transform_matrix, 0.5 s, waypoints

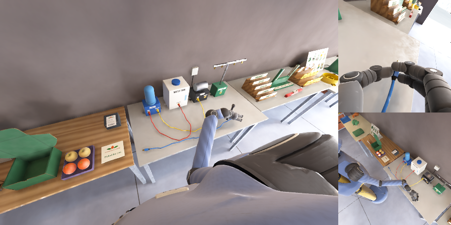R 493 -841 76, 6 -81 -59, -93 -26 26, 2, tips 0 -14 159, 15 2 157, -15 17 162. Base. Head -24 49. Camera 125 -36 889, 60 -26 -76, -41 -91 0
matrix: 0.366 -0.928 0.063 0.493 -0.527 -0.262 -0.808 -0.841 0.767 0.263 -0.585 0.076; gripper: 0.002; thumb: 0.000 -0.014 0.159; index: 0.015 0.002 0.157; middle: -0.015 0.017 0.162
base: 0.000 0.000 0.000
head: -0.418 0.856

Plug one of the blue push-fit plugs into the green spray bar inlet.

matrix: 0.549 -0.753 0.362 0.568 -0.348 -0.600 -0.721 -0.879 0.760 0.270 -0.591 0.111; gripper: 0.000; thumb: 0.000 0.000 0.150; index: 0.015 -0.002 0.154; middle: -0.015 -0.001 0.152
